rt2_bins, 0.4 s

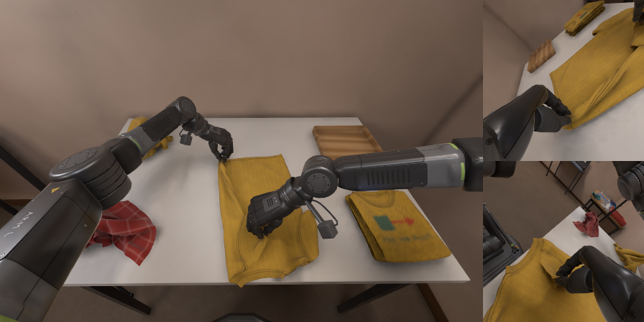R 348 -55 833, 0 0 -100, -14 99 0, 0, tips 16 41 125, 22 52 126, 8 52 126, -12 47 121, -28 49 109. L 631 66 821, 0 -4 -100, -10 99 -4, 0, tips 16 -40 125, 22 -52 126, 6 -51 126, -13 -47 122, -28 -49 109. Base. Head 0 42. Camera 113 -1 1347, 69 0 -72, 0 -100 0

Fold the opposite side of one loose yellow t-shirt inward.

0 130 114 114 142 130 135 255 128 128 128 128 128 128 128 128 128 128 128 128 128 128 128 129 120 119 117 126 126 255 128 128 128 128 128 128 128 128 128 128 128 128 128 128 128 128 128 128 128 128
